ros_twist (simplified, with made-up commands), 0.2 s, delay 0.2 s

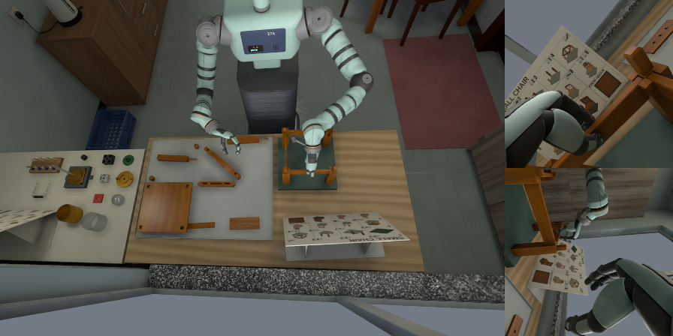R 544 -138 1030, 72 20 -66, 16 88 44, 52, tips 13 7 104, 18 72 105, 3 72 105. L 602 190 937, 6 3 -100, -100 -2 -6, 5, tips 13 -27 104, 18 -45 106, 4 -46 105. Base. Camera 1009 85 2007, -37 -12 -92, -4 99 -12

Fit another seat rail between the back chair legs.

right_twist: {linear: {x: 0.000, y: 0.000, z: 0.000}, angular: {x: 0.00, y: 0.00, z: 0.00}}
right_gripper: {position: 0.052}
right_thumb: {thumb_x: 0.000, thumb_y: 0.000, thumb_z: 0.000}
right_index: {index_x: 0.000, index_y: 0.000, index_z: 0.000}
right_middle: {middle_x: 0.000, middle_y: 0.000, middle_z: 0.000}
left_twist: {linear: {x: 0.002, y: 0.002, z: -0.001}, angular: {x: 0.00, y: 0.00, z: 0.00}}
left_gripper: {position: 0.010}
left_thumb: {thumb_x: 0.000, thumb_y: 0.012, thumb_z: -0.001}
left_index: {index_x: 0.001, index_y: -0.010, index_z: 0.000}
left_middle: {middle_x: 0.000, middle_y: -0.013, middle_z: -0.003}
cmd_vel: {linear: {x: 0.000, y: 0.000}, angular: {z: 0.00}}
